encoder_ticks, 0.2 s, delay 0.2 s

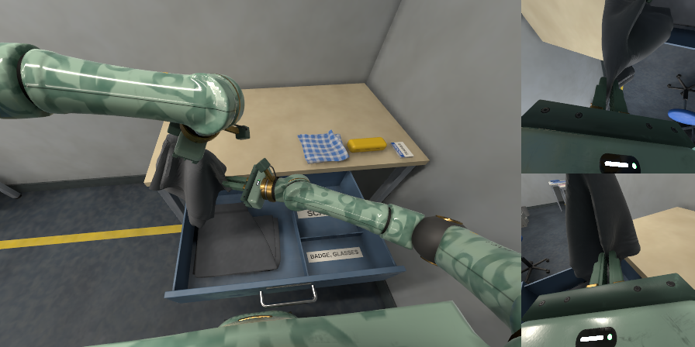R joints 41 28 -68 96 61 -14 -21, 483 53 917, 43 86 -26, 90 -40 17, 6. L joints 107 19 -104 109 119 -134 37, 485 132 1067, 44 47 -77, -90 27 -35, 8. Torso joints 359. Base. Head -6 52. Camera 134 -8 1389, 62 -6 -79, -10 -100 0
2519,2368,1270,3144,2739,1894,1804,6,3262,2263,868,3294,3397,521,2474,8,359,0,0,2048,1983,2636

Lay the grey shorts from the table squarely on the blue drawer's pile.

2659,2343,1028,3046,2772,2200,1771,7,3301,2203,809,3253,3463,489,2491,6,359,0,0,2048,1983,2636
